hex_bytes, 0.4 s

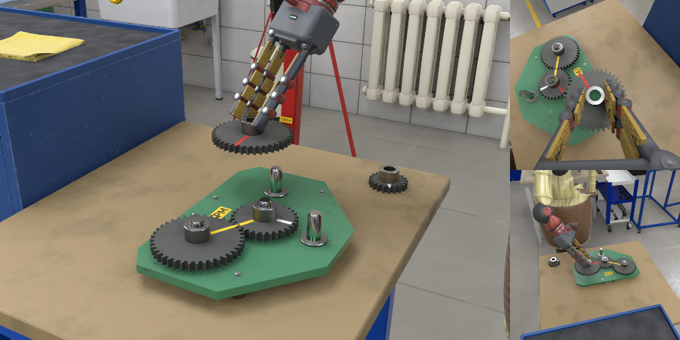R 1 329 895, -49 79 -36, -58 0 81, 33. Camera 480, 0 43 90, 100 0 0

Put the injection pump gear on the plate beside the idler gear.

70D61786E95E80E63BFF3
